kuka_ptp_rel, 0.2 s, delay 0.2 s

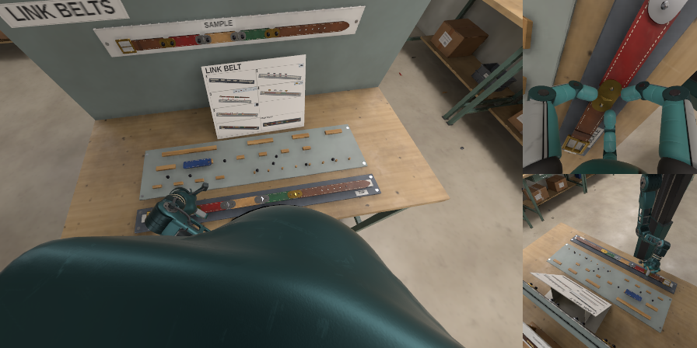R joints -79 3 113 -33 -88 -136, 212 333 20, 5 0 -100, -89 -46 -5, 37, tips 0 -28 136, 23 13 136, -22 13 136. Torso joints 725. Base. Head 19 62. Camera 90 21 743, 44 15 -89, 33 -95 0

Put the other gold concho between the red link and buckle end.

GRIP(41.3)
SET_thumb({thumb_x 0.0, thumb_y -2.2, thumb_z 0.2})
SET_index({index_x 1.0, index_y 1.0, index_z 0.0})
SET_middle({middle_x -1.0, middle_y 1.0, middle_z 0.0})
